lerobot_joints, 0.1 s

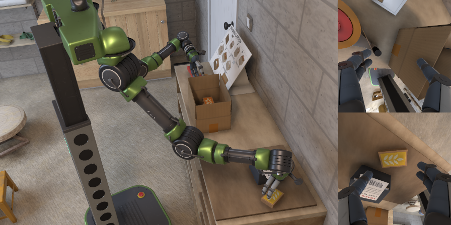R joints 51 38 63 40 -92 119, 514 -635 103, -5 16 -99, -95 -31 0, 98, tips 0 -58 145, 12 57 147, -12 57 147. L joints 13 30 74 71 -107 92, 641 181 150, 7 -48 -88, -8 -88 47, 99, tips 0 59 145, 12 -58 146, -12 -58 147. Torso joints 669. Base. Camera -179 -1281 1193, 30 73 -61, 90 -44 -8
{"right_j1.pos": 51.4, "right_j2.pos": 37.6, "right_j3.pos": 63.4, "right_j4.pos": 40.5, "right_j5.pos": -92.3, "right_j6.pos": 118.9, "right_grip.pos": 77, "right_thumb_x.pos": 0.0, "right_thumb_y.pos": -58.1, "right_thumb_z.pos": 145.4, "right_index_x.pos": 11.5, "right_index_y.pos": 56.8, "right_index_z.pos": 146.8, "right_middle_x.pos": -11.5, "right_middle_y.pos": 56.5, "right_middle_z.pos": 146.7, "left_j1.pos": 13.3, "left_j2.pos": 30.3, "left_j3.pos": 74.0, "left_j4.pos": 71.4, "left_j5.pos": -107.2, "left_j6.pos": 92.4, "left_grip.pos": 79, "left_thumb_x.pos": 0.0, "left_thumb_y.pos": 58.7, "left_thumb_z.pos": 145.4, "left_index_x.pos": 11.5, "left_index_y.pos": -57.8, "left_index_z.pos": 146.4, "left_middle_x.pos": -11.5, "left_middle_y.pos": -58.0, "left_middle_z.pos": 146.9, "t1.pos": 668.5, "forward.pos": 0.0, "left.pos": 0.0, "turn_left.pos": 0.0}

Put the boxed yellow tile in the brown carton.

{"right_j1.pos": 51.4, "right_j2.pos": 37.3, "right_j3.pos": 62.0, "right_j4.pos": 40.4, "right_j5.pos": -91.0, "right_j6.pos": 117.8, "right_grip.pos": 76, "right_thumb_x.pos": 0.0, "right_thumb_y.pos": -56.2, "right_thumb_z.pos": 145.4, "right_index_x.pos": 11.5, "right_index_y.pos": 55.8, "right_index_z.pos": 146.8, "right_middle_x.pos": -11.5, "right_middle_y.pos": 55.6, "right_middle_z.pos": 146.7, "left_j1.pos": 13.3, "left_j2.pos": 30.3, "left_j3.pos": 74.0, "left_j4.pos": 71.4, "left_j5.pos": -107.2, "left_j6.pos": 92.4, "left_grip.pos": 79, "left_thumb_x.pos": 0.0, "left_thumb_y.pos": 58.9, "left_thumb_z.pos": 145.4, "left_index_x.pos": 11.5, "left_index_y.pos": -57.8, "left_index_z.pos": 147.1, "left_middle_x.pos": -11.5, "left_middle_y.pos": -58.3, "left_middle_z.pos": 146.8, "t1.pos": 668.4, "forward.pos": 0.1, "left.pos": 0.2, "turn_left.pos": 0.0}
